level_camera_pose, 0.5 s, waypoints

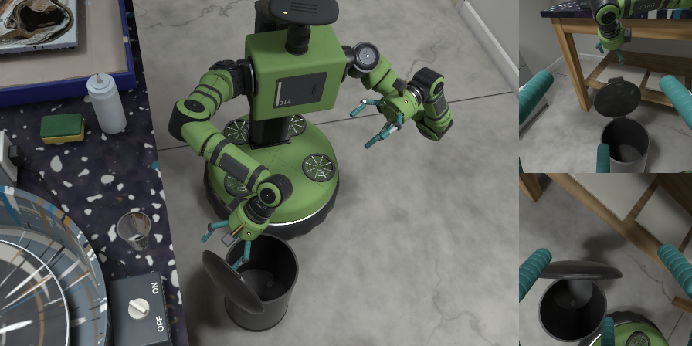R -27 1092 479, -49 83 -25, -87 -47 14, 102. L 318 925 724, -75 18 -63, -65 -36 67, 102. Camera 1825, 5 84 54, 100 -6 0
R493773370451583475413453514102 L580731431425518437435464567102

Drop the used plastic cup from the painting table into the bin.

R481723364452575456414450509102
